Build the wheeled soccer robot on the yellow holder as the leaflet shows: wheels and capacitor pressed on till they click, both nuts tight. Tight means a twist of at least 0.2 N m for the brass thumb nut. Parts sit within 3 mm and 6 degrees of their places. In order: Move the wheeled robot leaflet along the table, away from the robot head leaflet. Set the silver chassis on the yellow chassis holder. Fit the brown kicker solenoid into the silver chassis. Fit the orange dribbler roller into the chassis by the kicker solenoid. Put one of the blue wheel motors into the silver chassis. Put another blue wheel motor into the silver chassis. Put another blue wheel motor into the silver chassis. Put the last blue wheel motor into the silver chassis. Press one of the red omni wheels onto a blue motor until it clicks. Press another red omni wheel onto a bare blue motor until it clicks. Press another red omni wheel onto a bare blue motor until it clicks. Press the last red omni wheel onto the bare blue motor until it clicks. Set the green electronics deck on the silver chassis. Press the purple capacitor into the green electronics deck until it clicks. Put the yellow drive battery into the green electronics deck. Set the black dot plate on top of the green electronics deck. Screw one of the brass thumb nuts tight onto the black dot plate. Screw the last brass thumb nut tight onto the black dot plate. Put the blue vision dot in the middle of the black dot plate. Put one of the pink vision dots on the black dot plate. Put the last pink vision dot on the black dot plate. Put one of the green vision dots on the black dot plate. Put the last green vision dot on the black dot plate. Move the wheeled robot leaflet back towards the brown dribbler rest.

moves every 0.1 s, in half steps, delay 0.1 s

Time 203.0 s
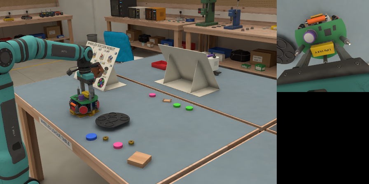C520 R425642642500600500438500579077

R520400474501460501500
R541392447500436500500
R565410417500420500500
R583440395500414500500
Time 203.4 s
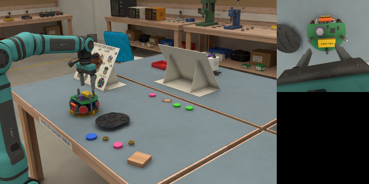C520 R429627637500600501422499562077

R595470381500412500500
R601488376500412500500
R601498373499412499500
R599512374499412499489
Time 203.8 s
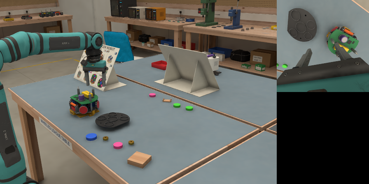C520 R443622618499600501402499517077

R595536381499414499500
R581568396499414499500
R559600425499416499500
R535616452499424499500
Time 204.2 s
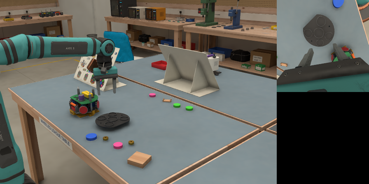C520 R458629600499600501405499469066

R517606477499438499500
R506580489499456499500
R502544496499474499500
hold
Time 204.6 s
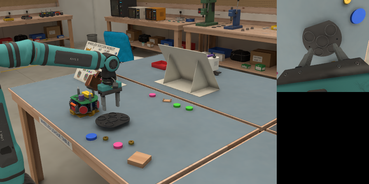C520 R461645596499600501421500438066

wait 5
R497498500
hold
hold
hold
hold
